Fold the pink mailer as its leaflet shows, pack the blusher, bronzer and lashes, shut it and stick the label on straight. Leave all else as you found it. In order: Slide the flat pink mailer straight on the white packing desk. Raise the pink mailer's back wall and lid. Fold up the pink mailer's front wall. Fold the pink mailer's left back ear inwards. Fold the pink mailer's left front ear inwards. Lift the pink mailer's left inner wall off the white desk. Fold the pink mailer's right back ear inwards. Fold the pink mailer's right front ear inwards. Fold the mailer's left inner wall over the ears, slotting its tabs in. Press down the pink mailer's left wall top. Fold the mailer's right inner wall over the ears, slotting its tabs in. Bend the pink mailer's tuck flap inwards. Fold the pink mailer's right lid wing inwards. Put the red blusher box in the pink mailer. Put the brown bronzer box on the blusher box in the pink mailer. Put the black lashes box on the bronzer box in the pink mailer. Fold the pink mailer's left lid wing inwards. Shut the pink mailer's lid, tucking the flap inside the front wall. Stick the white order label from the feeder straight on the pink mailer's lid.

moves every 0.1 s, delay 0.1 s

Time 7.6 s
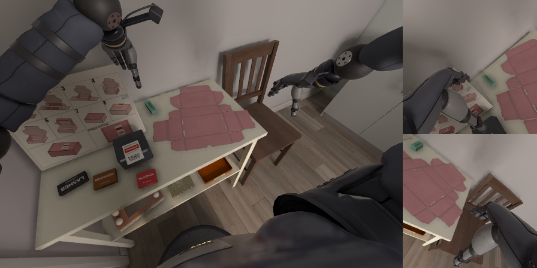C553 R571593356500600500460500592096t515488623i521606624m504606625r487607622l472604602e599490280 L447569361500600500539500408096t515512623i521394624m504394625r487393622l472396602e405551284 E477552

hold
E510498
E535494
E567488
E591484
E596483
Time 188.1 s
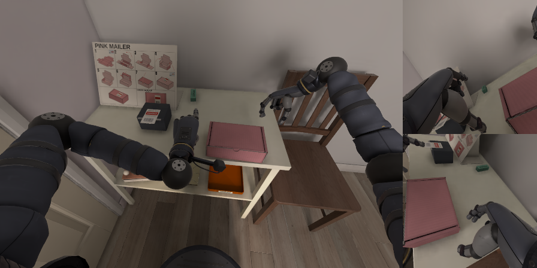C547 R568601365483593467435515574061t515509625i524585626m506585625r490540566l478539560e605577290 L493598348507567574494574433072t515513623i515394624m506457574r490460566l479461560e411569313 E506547

Le493533486
L500500500e494534485
Le496534484
Le498534482
Le499532481
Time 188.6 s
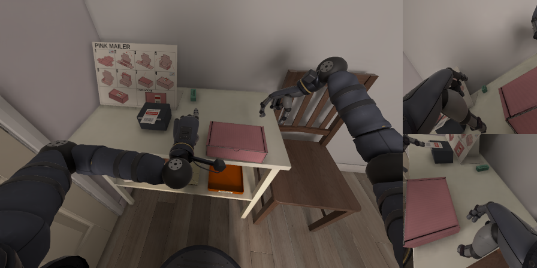C547 R568601365483593467435515574061t515509625i524585626m506585625r490540566l478539560e605577290 L493598348507567574494574433072t515513623i515394624m506457574r490460566l479461560e408586306 E506547

Le501532480
Le503531480
Le505531478
Le506525481
hold
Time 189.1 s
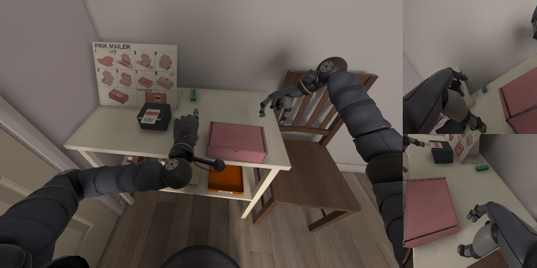C547 R568601365483593467435515574061t515509625i524585626m506585625r490540566l478539560e605577290 L493598348507567574494574433072t515513623i515394624m506457574r490460566l479461560e409603295 E506547

hold
hold
R499499499504494500500t500504500i500497500m500496501 L476506504506501500500t500491501i500504501
R498497497507489499500t500512500i500489500m500488501 L451512508511501499500t500483502i500512502
R496495496508487499500m500488500 L440514509512500498500t500485501i500512501
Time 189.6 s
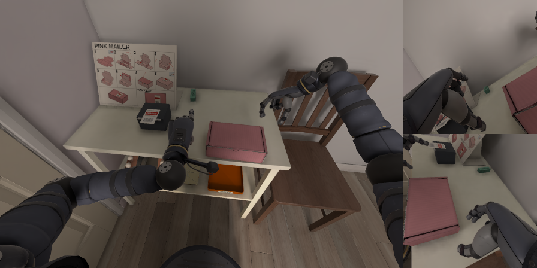C547 R567601365484594469432513572060t515510625i524584626m506584625r490540566l478539560e604577290 L489599349507564576493577436069t515510623i515395624m506457574r490460566l479461560e405606290 E506547

R496495497508486499500t500511500i500488500m500487500 L441513509513500498500t500488500i500513500e447474464
R499497498508486499500t500510500 L444513510513501499500t500488500i500512500e455471467
R499497498508486499500t500509500i500493500m500494500 L444513511512501499500t500487500i500513500e464472470
R499496497508486498500t500504500i500494500m500496500 L443513510512500498500t500488500i500513500e473475475
R498495497508486498500t500504499i500495499m500496499 L447512509512500498500t500490500i500512500e481480480
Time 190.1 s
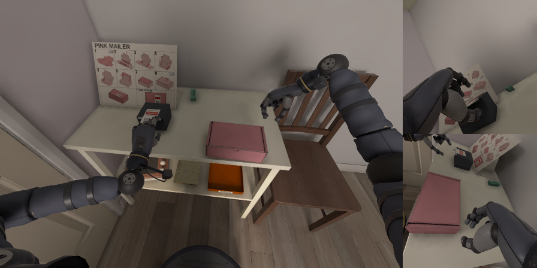C547 R567598363494598482414504551025t515528625i524567626m506567626r490540566l478539560e605577290 L454606355510542590495591458032t515485625i515419625m506457574r490460566l479461560e378592270 E506547

R498496497508486499500t501515495i499490497m500491497r500500498l501501498 L468508505508500499500t500492500i500512500e490489489
R499497497508486499500t500501500i500500499m500499500r500500501l501500500 L490503502t500491500i500510500
R500497497508486499500i500503501m500502501r500500501 Lt500497500i500505500
R499497497507487499500t499493502 L501499500t500496500i500504500
R498498498505493499500 Lt500495499i500506499
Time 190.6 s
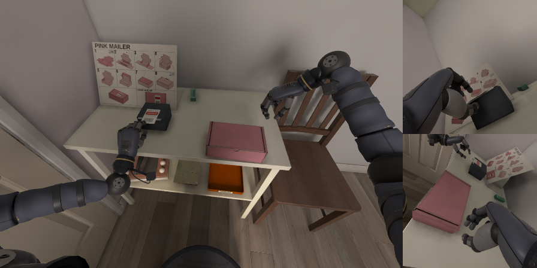C547 R566596362499600497404500527018t515531624i524564625m506563625r490540566l479539559e606577290 L443609357510534594496594467014t515474625i515434626m506457574r490460566l479461560e373586265 E506547

R499499499502498500500 Lt501482495i502518495m500500498r500500498l500499498
Lt500494499i500506499m500499500r500500499l501500500
Lt500504501i499494501r500500501l500500501
Lm500500501r500500501l500500501
hold
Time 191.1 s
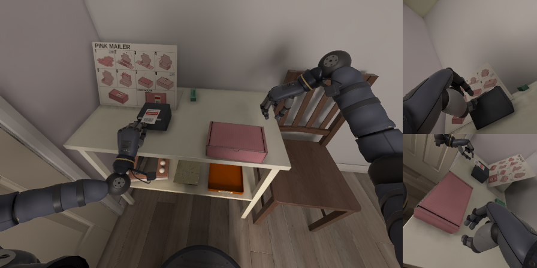C547 R566596362500600500403500523020t515530624i524565626m506564625r490540566l479539560e606577289 L443609357510534594496594467001t515465623i516442624m506456574r490460565l479461559e373586265 E506547

hold
R501500500
hold
hold
hold
L501500511499500500500
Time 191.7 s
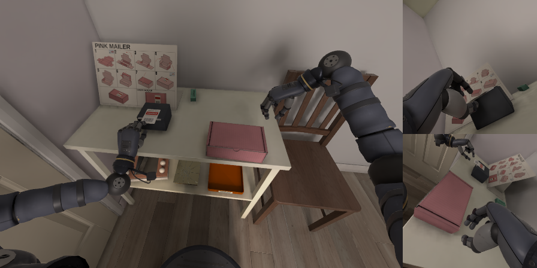C547 R566596362500600500403500523020t515530624i524565626m506564625r490540566l479539560e606577289 L443608357510534594496594467009t515471624i515436625m506456574r490460566l478461560e373586265 E506547

L503501521498499500500
R500501500 L503501523
L502500519
L501500511
hold
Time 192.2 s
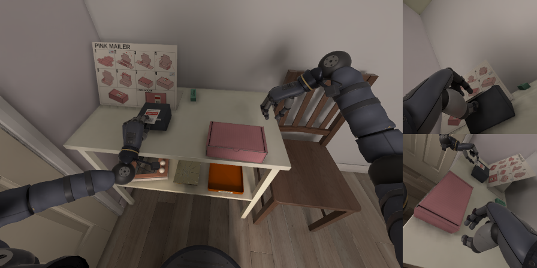C547 R566596362500600500403500523020t515530624i524565626m506564625r490540566l479539560e606577289 L444609367509535593497594465009t515471624i515436625m506456574r490460566l478461560e376589269 E506547

hold
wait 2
Lt500496500i500503500
Lt500495500
Lt500495500i501504500
Lt500496500i501504500
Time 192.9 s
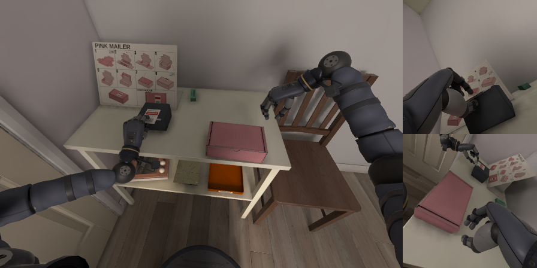C547 R566596362500600500403500523020t515530624i524565626m506564625r490540566l479539560e606577289 L444609367509535593497594465004t515467624i515439625m506457574r490460566l478461560e376590270 E506547

Lt499496500
Lt500496500i500504500
Lt500496500
Lt500496500i500504500
Lt500496500i500504500
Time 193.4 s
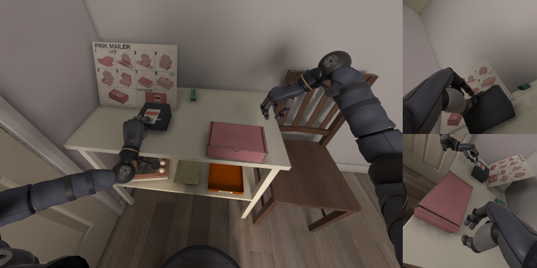C547 R566596362500600500403500523020t515530624i524565626m506564625r490540566l479539560e606577289 L444609367509535593497594465000t515461624i516444625m506457574r490460566l478461560e376590270 E506547

Lt500496500i501504500
Lt500497499i500502499
Lt500493497i501506497m500500498r500500498l500500498
Lt501489496i502510496m500500497r500500497l501500497
Lt501490496i502511496m500500497r500500497
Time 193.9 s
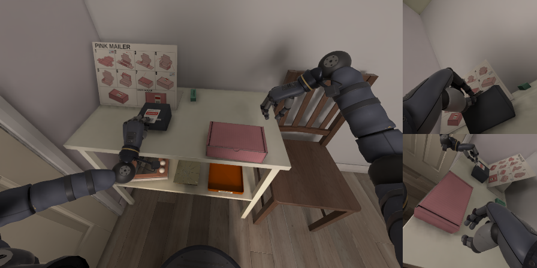C547 R566596362500600500403500523020t515530624i524565626m506564625r490540566l479539560e606577289 L444609367509535593497594465000t515458624i516446625m506457573r490460565l478461558e376590270 E506547

L500499499m500500497r500500497l501499497
L500493498m500500497r500500497
L500486496m500500497r500500497l500500498
L500478495501500499500m500500497r500500497l500500498
L502474495502500499500
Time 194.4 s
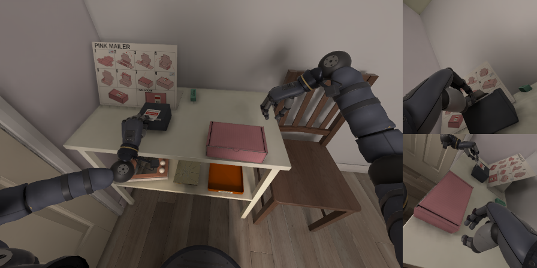C547 R566596362500600499403500523020t515530624i524565626m506564625r490540566l479539560e606577289 L444606366509535593497593465000t515457623i517446625m506456569r490460561l479460555e376588269 E506547

L515475494503500499500m500500497r500499497l500499498
L531479492503499499500e511510513
L546488489502499499500m500500497l500499498e523523520
L556497487501499498500t501492497m500499498r499499499e534534522
L561501486e543539522
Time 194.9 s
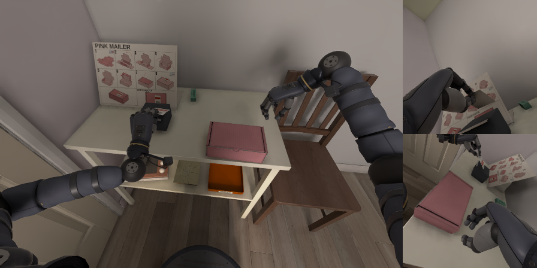C547 R566596362500600500403500523020t515530624i524565626m506564625r490540566l479539560e606577289 L460595362509531595499595469000t515457623i517446625m506456564r490459557l478459551e380592274 E506547

L561501486500500498500e548537521
L560501486500500498500m500499499r500498499l500499500e552533519
L561501486501500498500e556529516
L561501485501500498500e559526513
L560502485500499498500e560522510
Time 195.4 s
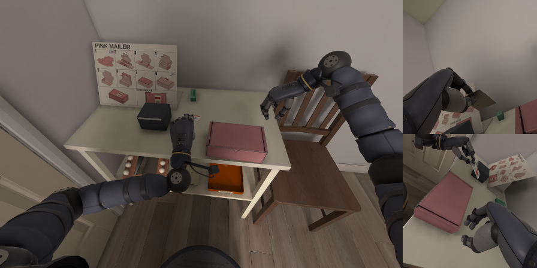C547 R566596362500600500403500523020t515530624i524565626m506564625r490540566l479539560e606577289 L494595354510530595504595470000t515457623i517447625m506454563r490457556l478458551e407611285 E506547

L560501486500499498500e561517507
L560500486501500498500e561512503
L560501485501500498500e561508500
L556501486500500498500e557503498
L535500492
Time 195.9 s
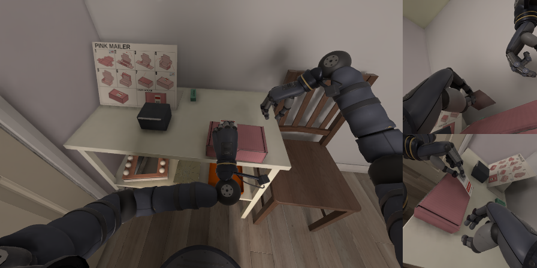C547 R566596362500600500403500523020t515530624i524565626m506564625r490540566l479539560e606577289 L527596346509529595508595471000t515457623i517447625m506454563r490457556l478458551e441620288 E506547

hold
L499501500
hold
hold
hold
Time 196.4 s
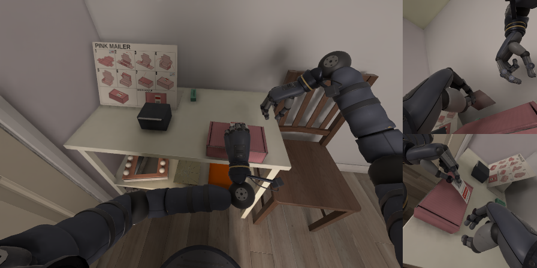C547 R566596362500600500403500523020t515530624i524565626m506564625r490540566l479539560e606577289 L532596345509529595508595470000t515457623i517447625m506454563r490457556l478458551e450620288 E506547

R478501499499499499500 L499504500500502500500
R456503497499498498500 L499509500499504500500
R447505497500497498500 L498510500
R448507497 L499508499
R452512496500499500500 L501507499
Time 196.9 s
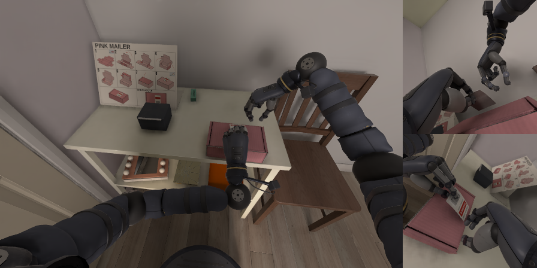C547 R549598361502600499402502520020t515530624i524565626m506564625r490540566l479539560e601579293 L532599345513530595507595469000t515457623i517447625m506454563r490457556l478458551e448620287 E506547

R457516496 L500507499
R473516496 L499506498
R490515496 L499505498
R500512497500500500500e504504496 L501503498
R502510498 L501501499
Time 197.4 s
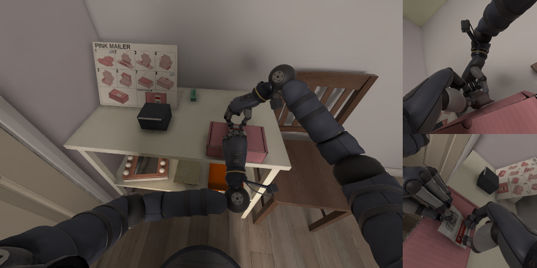C547 R533606359502600499402503520020t515530624i524565626m506564625r490540566l479539560e593585295 L532603344513530595507595469000t515457623i517447625m506454563r490457556l478458551e447621286 E506547

R501507500
R500507500
R500507500
hold
hold
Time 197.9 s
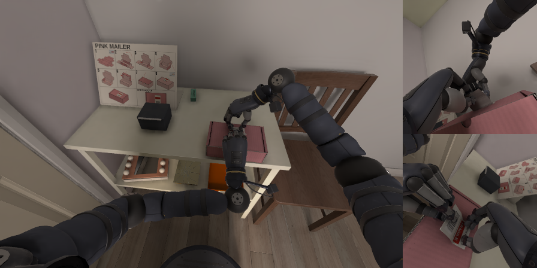C547 R533608359502600499402502520019t515529624i523563625m506563625r490540566l479539560e594585294 L532603344513530595507595469000t515458624i517447625m506454563r490457556l478458551e447621286 E506547

Lt502493498i501507497
Rm500502500 Lt500498499i500502499
Rm500502501 Lt500501500i500499500
Ri501502500m500502501 Lt500502500i500498500
Rm500502501 Lt500502500i500496500
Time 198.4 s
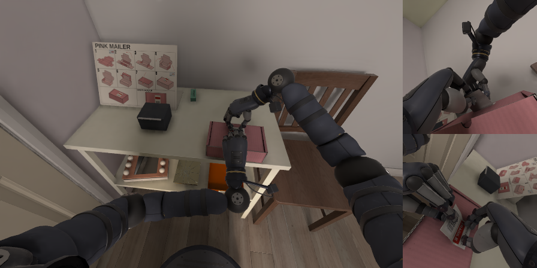C547 R533608359502600499402502520020t515529624i523563625m506564625r490540566l479539560e594585294 L532603344513530595507595469000t515460624i517446625m506454563r490457556l478458551e447621286 E506547

Ri501503500 Lt500503500i499495500
Ri500502501 Lt500506500i499495501m500502504r500502504l501502503
Ri500502501m500503502 Lt500507500m500503505l500501503
Lt501507500i500498500m500501505r500502507l500501504
Lt501505500i500499500m500500503r500500504l500501502
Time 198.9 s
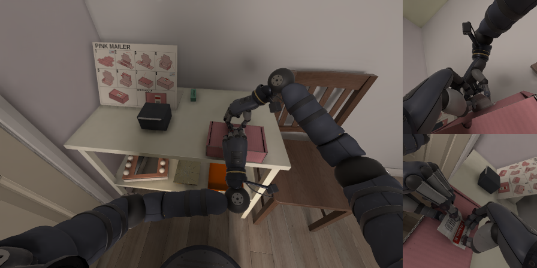C547 R533608359502600499402502520020t515529624i524564625m506564625r490540566l479539560e594585294 L532603344513529595507595469003t514467624i516440626m506457567r490459559l478459554e447621286 E506547

Lm500500502r500500504l501502504
Ri500502501 L500500499m500500502
L500500497m500500502r500500502l501501503
L500501497t502499501m500500502r500500502
Rm500504502 L500501498m500500502
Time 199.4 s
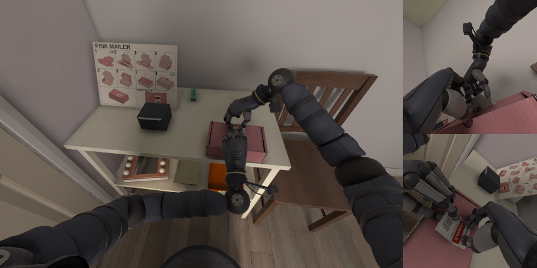C547 R533608359502600499402502519020t515529624i524564625m506564625r490540566l479539560e594585294 L532603343513530595507595469008t514471624i516439626m506457570r490459565l479461559e447622286 E506547

L500500498t502497501m500500502r500501501
L500499498t502497500m500500502
L500499497t502496500m500500502
Ri500503500 L500500497t502495499
L500500497
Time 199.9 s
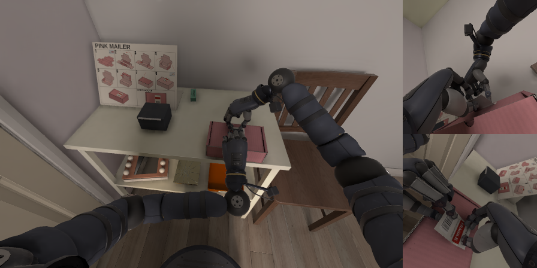C547 R533608359502600499402502519020t515529624i524564626m506564625r490540566l479539560e594585294 L532602342513530595507595469008t515471626i516439626m506457573r490460566l479461559e447622285 E506547

Rm500505502 Lt501494498
Ri500502501
Lt499499500
Lt499502500
hold
